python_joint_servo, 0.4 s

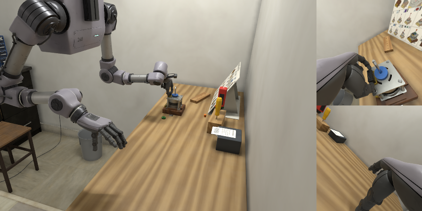R joints -40 8 138 0 -40 0, 322 -291 177, 35 -8 -93, 93 13 34, 96, tips 15 -12 123, 26 105 124, 5 106 125, -16 106 122, -40 102 103. L joints -10 9 108 -31 -96 96, 348 433 119, 13 6 -99, 10 -99 -5, 20, tips 12 -30 121, 24 -84 124, 5 -44 64, -12 -42 57, -28 -40 52. Torso joints 588. Base. Camera 698 -911 658, -27 87 -41, 95 31 3
right.servo_j([-0.699, 0.147, 2.401, 0.000, -0.706, -0.004])
right.gripper.move(0.096)
right.move_thumb(0.015, -0.012, 0.123)
right.move_index(0.026, 0.105, 0.124)
right.move_middle(0.005, 0.106, 0.125)
right.move_ring(-0.016, 0.106, 0.122)
right.move_little(-0.040, 0.102, 0.103)
left.servo_j([-0.171, 0.163, 1.887, -0.547, -1.669, 1.678])
left.gripper.move(0.020)
left.move_thumb(0.012, -0.030, 0.121)
left.move_index(0.024, -0.084, 0.124)
left.move_middle(0.005, -0.044, 0.064)
left.move_ring(-0.012, -0.042, 0.057)
left.move_little(-0.028, -0.040, 0.052)
torso.move(0.588)
base.move(0.000, 0.000, 0.000)

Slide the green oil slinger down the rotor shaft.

right.servo_j([-0.698, 0.147, 2.401, 0.000, -0.705, -0.005])
left.servo_j([-0.174, 0.166, 1.901, -0.545, -1.682, 1.676])
left.gripper.move(0.033)
left.move_thumb(0.015, -0.015, 0.124)
left.move_index(0.024, -0.083, 0.126)
left.move_middle(0.005, -0.043, 0.073)
left.move_ring(-0.011, -0.040, 0.065)
left.move_little(-0.028, -0.038, 0.058)
